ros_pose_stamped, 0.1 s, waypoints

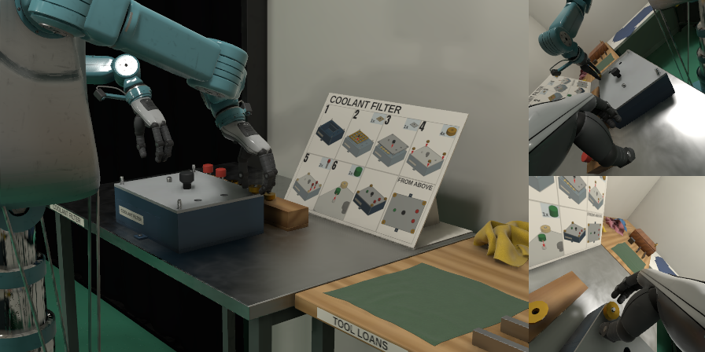R 493 -118 108, 1 0 -100, 8 -100 0, 46, tips 15 16 124, 24 77 125, 6 78 125. L 439 228 123, 0 0 -100, -16 99 0, 50, tips 15 -14 124, 22 -79 125, 4 -79 125. Base. Camera -445 -1349 511, 60 76 -24, 79 -62 0
right_pose: {position: {x: 0.4935, y: -0.1177, z: 0.1080}, orientation: {x: 0.999, y: 0.040, z: 0.003, w: 0.001}}
right_gripper: {position: 0.0464}
right_thumb: {thumb_x: 0.0148, thumb_y: 0.0161, thumb_z: 0.1243}
right_index: {index_x: 0.0238, index_y: 0.0773, index_z: 0.1252}
right_middle: {middle_x: 0.0063, middle_y: 0.0778, middle_z: 0.1253}
left_pose: {position: {x: 0.4387, y: 0.2280, z: 0.1228}, orientation: {x: 0.082, y: -0.997, z: 0.001, w: 0.001}}
left_gripper: {position: 0.0497}
left_thumb: {thumb_x: 0.0147, thumb_y: -0.0143, thumb_z: 0.1243}
left_index: {index_x: 0.0215, index_y: -0.0791, index_z: 0.1253}
left_middle: {middle_x: 0.0041, middle_y: -0.0789, middle_z: 0.1252}
base: {forward: 0.0000, left: 0.0000, turn_left: 0.000}

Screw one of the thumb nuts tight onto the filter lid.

right_pose: {position: {x: 0.4933, y: -0.1180, z: 0.1081}, orientation: {x: 0.972, y: 0.233, z: 0.000, w: -0.002}}
right_gripper: {position: 0.0469}
right_thumb: {thumb_x: 0.0150, thumb_y: 0.0164, thumb_z: 0.1243}
right_index: {index_x: 0.0236, index_y: 0.0772, index_z: 0.1254}
right_middle: {middle_x: 0.0062, middle_y: 0.0785, middle_z: 0.1256}
left_pose: {position: {x: 0.4388, y: 0.2278, z: 0.1228}, orientation: {x: 0.079, y: -0.997, z: 0.002, w: 0.002}}
left_gripper: {position: 0.0510}
left_thumb: {thumb_x: 0.0149, thumb_y: -0.0155, thumb_z: 0.1243}
left_index: {index_x: 0.0216, index_y: -0.0790, index_z: 0.1253}
left_middle: {middle_x: 0.0039, middle_y: -0.0794, middle_z: 0.1255}
base: {forward: 0.0000, left: 0.0003, turn_left: 0.000}
